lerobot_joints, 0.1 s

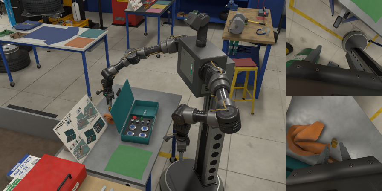R joints 74 23 -118 39 -56 15 -86, 624 -375 907, 0 0 -100, 36 -93 0, 33. L joints 94 77 -111 130 -76 -10 126, 330 451 1071, 0 0 -100, -26 -97 0, 79. Torso joints 933. Base. Camera 773 1464 2168, -19 -82 -54, -97 24 -2
{"right_j1.pos": 74.4, "right_j2.pos": 22.8, "right_j3.pos": -118.2, "right_j4.pos": 39.5, "right_j5.pos": -55.8, "right_j6.pos": 15.4, "right_j7.pos": -85.9, "right_grip.pos": 30, "left_j1.pos": 94.3, "left_j2.pos": 77.1, "left_j3.pos": -110.9, "left_j4.pos": 129.9, "left_j5.pos": -76.4, "left_j6.pos": -9.7, "left_j7.pos": 126.2, "left_grip.pos": 72, "t1.pos": 932.5, "forward.pos": 0.0, "left.pos": 0.0, "turn_left.pos": 0.0}

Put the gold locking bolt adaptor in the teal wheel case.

{"right_j1.pos": 72.5, "right_j2.pos": 20.8, "right_j3.pos": -119.3, "right_j4.pos": 35.3, "right_j5.pos": -54.2, "right_j6.pos": 17.2, "right_j7.pos": -86.8, "right_grip.pos": 30, "left_j1.pos": 94.3, "left_j2.pos": 77.1, "left_j3.pos": -110.9, "left_j4.pos": 129.8, "left_j5.pos": -76.4, "left_j6.pos": -9.7, "left_j7.pos": 126.2, "left_grip.pos": 72, "t1.pos": 932.5, "forward.pos": 0.1, "left.pos": 0.0, "turn_left.pos": 0.0}
